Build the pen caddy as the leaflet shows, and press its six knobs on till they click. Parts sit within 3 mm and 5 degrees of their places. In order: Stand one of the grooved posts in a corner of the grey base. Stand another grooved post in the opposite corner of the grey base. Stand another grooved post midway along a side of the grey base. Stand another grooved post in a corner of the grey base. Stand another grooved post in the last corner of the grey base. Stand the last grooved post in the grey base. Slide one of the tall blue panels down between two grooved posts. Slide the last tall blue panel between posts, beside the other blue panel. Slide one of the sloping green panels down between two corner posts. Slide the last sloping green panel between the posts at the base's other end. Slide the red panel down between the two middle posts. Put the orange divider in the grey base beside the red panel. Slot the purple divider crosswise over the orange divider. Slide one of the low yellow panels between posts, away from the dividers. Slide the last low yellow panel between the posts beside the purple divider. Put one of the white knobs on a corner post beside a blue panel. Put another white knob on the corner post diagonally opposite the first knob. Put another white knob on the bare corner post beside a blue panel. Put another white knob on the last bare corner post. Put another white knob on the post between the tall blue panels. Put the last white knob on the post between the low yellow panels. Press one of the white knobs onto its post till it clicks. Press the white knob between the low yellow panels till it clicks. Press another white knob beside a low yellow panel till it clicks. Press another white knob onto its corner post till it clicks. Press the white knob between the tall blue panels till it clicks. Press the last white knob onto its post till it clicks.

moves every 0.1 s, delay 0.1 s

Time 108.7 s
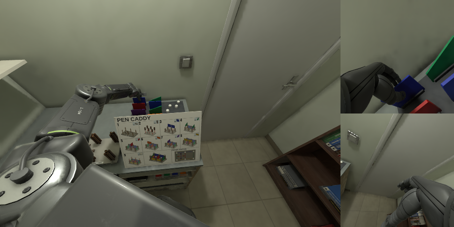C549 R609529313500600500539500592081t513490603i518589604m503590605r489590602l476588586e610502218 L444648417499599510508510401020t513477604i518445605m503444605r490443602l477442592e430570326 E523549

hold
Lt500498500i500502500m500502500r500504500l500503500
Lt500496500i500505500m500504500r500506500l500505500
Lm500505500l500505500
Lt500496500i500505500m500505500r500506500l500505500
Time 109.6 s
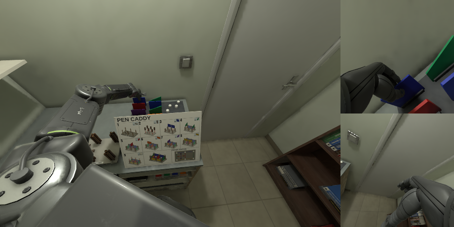C549 R609529313500600500539500592081t513490603i518589604m503590605r489590602l476588586e610502218 L443648417499599510508510401007t513472604i518452605m503452605r489453603l476450592e430570326 E523549

L500498498t500496500i500505500m500505500l501505500
L500495498t500496499i500503499m500501500r500501500l500505500e503496501
L500486498t502484494i499508496m500503498r501502499l500504500
L501475498t503473486i499513493m501506496r501504498
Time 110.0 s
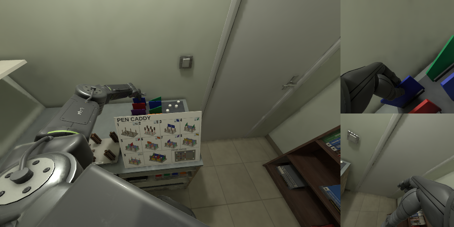C549 R609529313500600500539500592081t513490603i518589604m503590605r489590602l476588586e610502218 L443648417499599510508510401001t513470605i518457606m503456606r489456602l477456592e430570326 E523549

L500458497t504470484i499515492m501507495l501502499
L499444496t504471484i499517492m501508496l501503499
L493442487t503473486i501520490m500508496
L485448477500501500500t502474487i500521490r500501500e458468480
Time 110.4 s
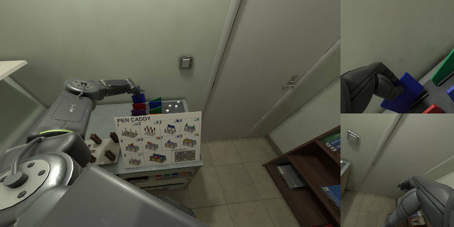C549 R609530313500600500539500592081t513490603i518589604m503590605r489590602l476588586e610502218 L443638417499599510508510401000t514466603i516455606m504457604r490459601l477459591e424563325 E523549

L473462462500502500500e448474470
L464475450
L458483442499503499500
L456487439499503499500
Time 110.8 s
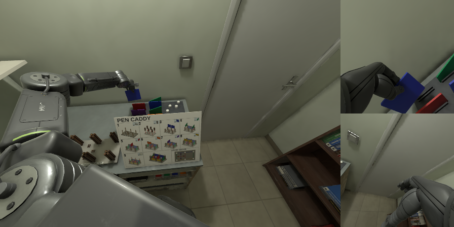C549 R609530313500600500539500592081t513490603i518589604m503590605r489590602l476588586e610502218 L436623408499599511506511401000t514467604i518455606m504457605r490459601l477460592e408554316 E523549

L456488438499503499500
L456488438499503500500t501473486r500502499l501501500
L456488438499503500500
L456488438499503500500
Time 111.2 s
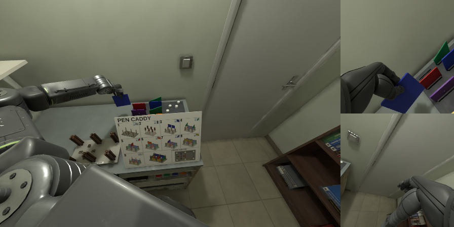C549 R609530314500600500539500592081t513490603i518589604m503590605r489590602l476588586e610502218 L422619389500599511504511401000t514467604i518455606m504457605r490459601l477460592e391555296 E523549

L455488438499503500500e474515427
L455488438499503500500l501502499e480514425
L455488438500503500500e487513426
L455489438500503500500e493508428
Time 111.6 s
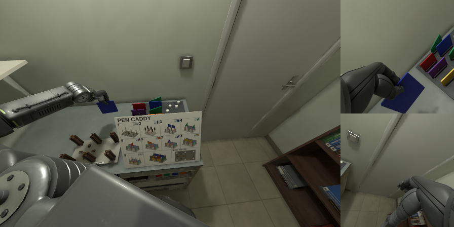C549 R609530314500600500539500592081t513490603i518589604m503590605r489590602l476588586e610502219 L408615370500599510500510401000t514467604i518455606m504457605r490459601l477460592e381559273 E523549

L455488439500503500500e498503430
L455488439499503500500t500473485r500501500l501500500e503501432
L455488439499503500500e507499436
L457491441499503500500e510498442
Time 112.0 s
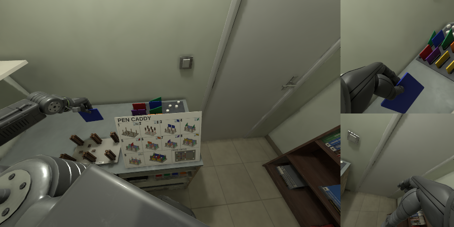C548 R609530314500600500539500592081t513490603i518589604m503590605r489590602l476588586e610502219 L393612350500599510497510401000t514467604i518455606m504457605r490459601l478461591e379561249 E523549

L466505453e510502456
L477519467500502500500
L487527482
L494527492t499474486r501502499
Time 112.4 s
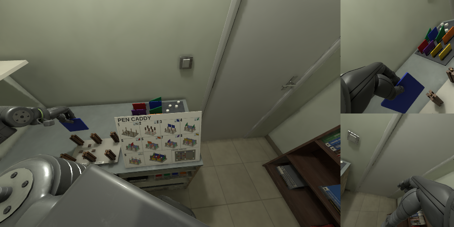C548 R609530314500600500539500592081t513490603i518589604m503590605r489590602l476588586e610502220 L381612335501599510494510401000t514466604i518455606m504457605r489459602l478460592e382562234 E523549

L498518497
hold
hold
L501500498
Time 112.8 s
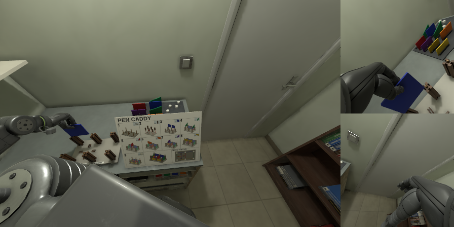C548 R609530314500600500539500592081t513490603i518589604m503590605r489590602l476588586e610503219 L380620333501599510494510401000t514467604i518455606m504457605r490459602l478460592e383564233 E523549

hold
hold
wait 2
L500500500
hold
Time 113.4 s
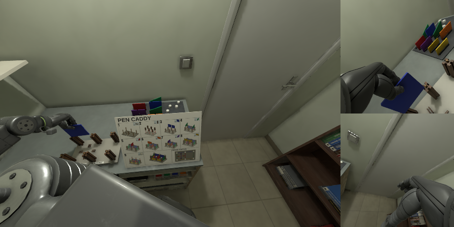C548 R609530314500600500539500592081t513490603i518589604m503590605r489590602l476588586e610503219 L380620333501600510494510401000t514467604i518455606m504457605r490459602l478460592e383564233 E523549

hold
hold
L501500500502501502500
L501501500503503504500
L502503500504504505500t498474486i498521489m500507496r500501500l501501499
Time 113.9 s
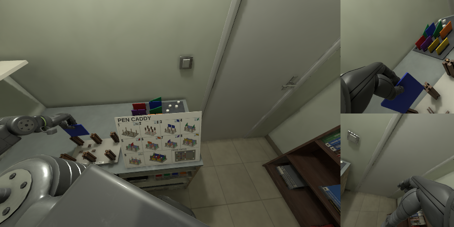C548 R609530314500600500539500592081t513490603i518589604m503590605r489590602l476588586e610503219 L380620333500599510494510401000t514467604i518455606m504457605r490459602l478460592e383564233 E523549

L502503499504504505500
L501503499503503504500
L501503499502502503500
L500504499
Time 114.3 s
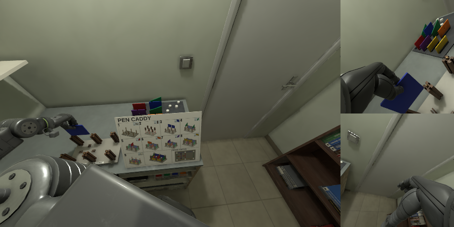C548 R609530314500600500539500592081t513490603i518589604m503590605r489590602l476588586e610503219 L380621334496599514489514402000t513466603i517455606m502457605r490459602l478460591e383564232 E523549

L500505499
L500506499
L501506499r500502499l499500500
L503505499
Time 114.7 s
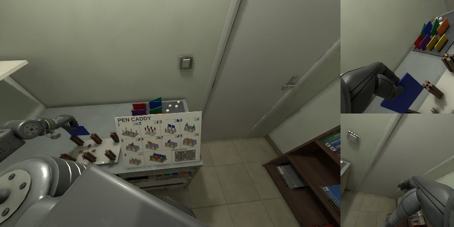C548 R609530314500600500539500592081t513490603i518589604m503590605r489590602l476588586e610503219 L380623334494599515488514402000t513466603i517455606m502457605r490459602l478460591e383565233 E523549

L504503499
L501503498500500496500
L496503498501500494500
L495503498501500494500
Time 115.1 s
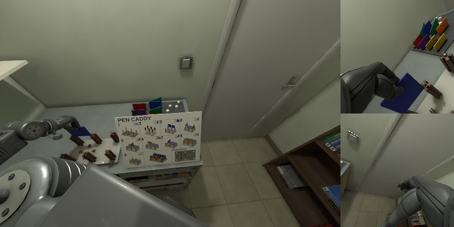C548 R609530314500600500539500592081t513490603i518589604m503590605r489590602l476588586e610503219 L381625334495599515488514402000t513466603i517455606m502457605r490459602l477460591e383565233 E523549

L496501499
Lt498475487i499522488l501501500
hold
hold
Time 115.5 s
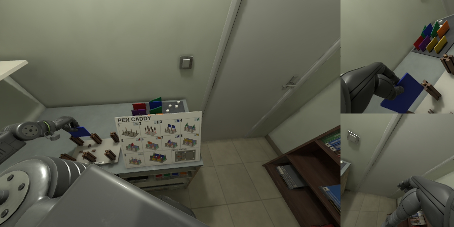C548 R609530314500600500539500592081t513490603i518589604m503590605r489590602l476588586e610503219 L380626334500599516488516402000t513467604i517455606m502457605r490459602l477460591e383566233 E523549

L501509498t498476488i499519491
L501520498t497479490i499517492m502506497r500501500
L500531499t497481491i499516492m502505497
L500537499t496482492i499517492m501504498e501516508
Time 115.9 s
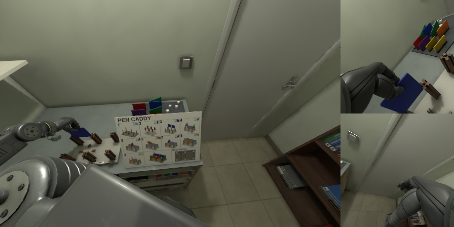C548 R609530314500600500539500592081t513490603i518589604m503590605r489590602l476588586e610503219 L380628333500599516489516402000t513467604i517456606m503457605r490459602l477460591e383567234 E523549

L500539499t496483492i499516492e502519508
L501538499t496483493i499515493m500503499
L501531499t496484493i499515493
L500523499
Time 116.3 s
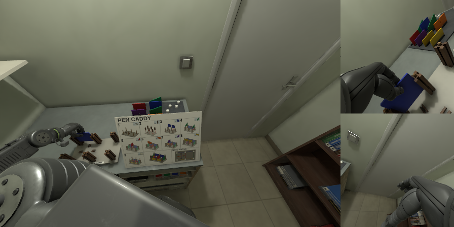C548 R609530314500600500539500592081t513490603i518589604m503590605r489590602l476588586e610502219 L380640334501599516489516402000t512468604i516456605m503457605r489459602l477460591e384572236 E523549

L500513498
L500506499t497484494i499514494l500501500
hold
Li497513494m500502499
